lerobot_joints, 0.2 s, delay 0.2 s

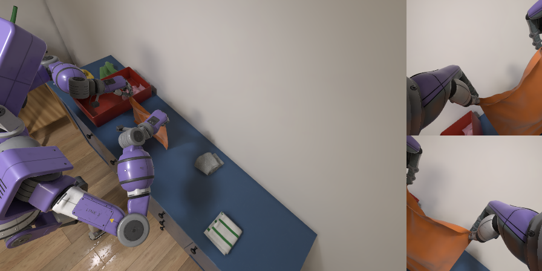R joints 71 68 -36 134 36 -62 52, 529 -209 254, 49 9 -87, 85 17 50, 0, tips 15 38 126, 17 51 125, 6 45 63, -10 43 56. L joints 98 32 -69 130 18 -93 71, 524 13 254, 49 -8 -87, -86 14 -50, 0, tips 14 -39 125, 17 -52 126, 6 -45 62, -10 -44 56. Torso joints 419. Base. Camera 180 -614 1000, 49 26 -83, 67 -73 16
{"right_j1.pos": 71.4, "right_j2.pos": 68.2, "right_j3.pos": -36.2, "right_j4.pos": 134.3, "right_j5.pos": 36.0, "right_j6.pos": -61.7, "right_j7.pos": 52.0, "right_grip.pos": 0, "right_thumb_x.pos": 14.5, "right_thumb_y.pos": 38.1, "right_thumb_z.pos": 125.5, "right_index_x.pos": 17.1, "right_index_y.pos": 50.6, "right_index_z.pos": 125.4, "right_middle_x.pos": 6.1, "right_middle_y.pos": 44.6, "right_middle_z.pos": 62.6, "right_ring_x.pos": -9.8, "right_ring_y.pos": 42.9, "right_ring_z.pos": 55.5, "left_j1.pos": 98.4, "left_j2.pos": 31.8, "left_j3.pos": -68.9, "left_j4.pos": 130.4, "left_j5.pos": 18.1, "left_j6.pos": -93.3, "left_j7.pos": 71.4, "left_grip.pos": 0, "left_thumb_x.pos": 14.0, "left_thumb_y.pos": -39.3, "left_thumb_z.pos": 125.3, "left_index_x.pos": 16.5, "left_index_y.pos": -51.7, "left_index_z.pos": 125.6, "left_middle_x.pos": 6.0, "left_middle_y.pos": -45.0, "left_middle_z.pos": 62.5, "left_ring_x.pos": -10.0, "left_ring_y.pos": -43.5, "left_ring_z.pos": 55.5, "t1.pos": 419.4, "forward.pos": 0.0, "left.pos": 0.0, "turn_left.pos": 0.0}

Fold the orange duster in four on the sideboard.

{"right_j1.pos": 72.6, "right_j2.pos": 74.1, "right_j3.pos": -34.3, "right_j4.pos": 138.0, "right_j5.pos": 37.3, "right_j6.pos": -57.5, "right_j7.pos": 55.3, "right_grip.pos": 0, "right_thumb_x.pos": 19.4, "right_thumb_y.pos": 77.5, "right_thumb_z.pos": 104.9, "right_index_x.pos": 23.6, "right_index_y.pos": 16.5, "right_index_z.pos": 104.5, "right_middle_x.pos": 6.1, "right_middle_y.pos": 44.6, "right_middle_z.pos": 63.0, "right_ring_x.pos": -9.8, "right_ring_y.pos": 42.3, "right_ring_z.pos": 56.0, "left_j1.pos": 101.1, "left_j2.pos": 32.7, "left_j3.pos": -67.5, "left_j4.pos": 134.4, "left_j5.pos": 17.9, "left_j6.pos": -93.4, "left_j7.pos": 71.1, "left_grip.pos": 0, "left_thumb_x.pos": 15.5, "left_thumb_y.pos": -53.3, "left_thumb_z.pos": 120.7, "left_index_x.pos": 18.6, "left_index_y.pos": -38.5, "left_index_z.pos": 120.5, "left_middle_x.pos": 6.0, "left_middle_y.pos": -45.0, "left_middle_z.pos": 62.4, "left_ring_x.pos": -10.0, "left_ring_y.pos": -43.6, "left_ring_z.pos": 55.6, "t1.pos": 419.7, "forward.pos": 0.0, "left.pos": 0.0, "turn_left.pos": 0.0}
